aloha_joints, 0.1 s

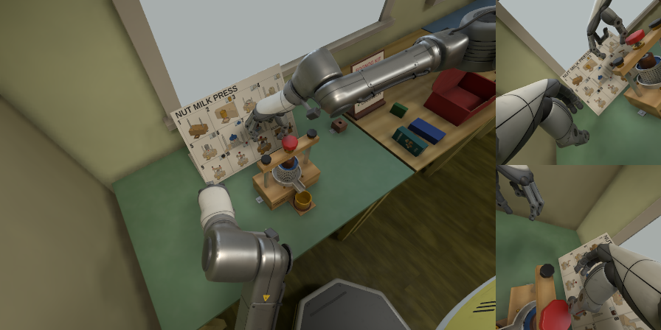R joints 75 35 -79 103 57 -50 38, 639 74 253, 0 0 -100, 58 82 0, 54, tips 13 19 132, 26 88 136, 7 89 135, -11 43 71. L joints -1 34 -17 141 7 -76 27, 513 288 231, 31 3 -95, -94 16 -30, 44, tips 14 -21 134, 26 -81 135, 7 -81 136, -11 -43 71. Torso joints 888. Base. Camera 238 307 789, 53 -20 -83, -46 -89 -7
[-0.018, 0.590, -0.293, 2.460, 0.125, -1.332, 0.470, 0.42, 0.014, -0.021, 0.134, 0.026, -0.081, 0.135, 0.007, -0.081, 0.136, -0.011, -0.043, 0.071, 1.306, 0.603, -1.383, 1.797, 0.996, -0.881, 0.661, 0.52, 0.013, 0.019, 0.132, 0.026, 0.088, 0.136, 0.007, 0.089, 0.135, -0.011, 0.043, 0.071, 0.888, 0.000, 0.000, 0.000]

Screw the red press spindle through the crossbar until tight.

[-0.017, 0.589, -0.295, 2.463, 0.122, -1.336, 0.471, 0.43, 0.013, -0.021, 0.134, 0.026, -0.081, 0.136, 0.007, -0.081, 0.136, -0.011, -0.043, 0.071, 1.293, 0.626, -1.383, 1.819, 0.988, -0.879, 0.663, 0.69, 0.011, 0.001, 0.131, 0.026, 0.088, 0.136, 0.007, 0.088, 0.136, -0.011, 0.043, 0.071, 0.888, 0.000, 0.000, 0.000]
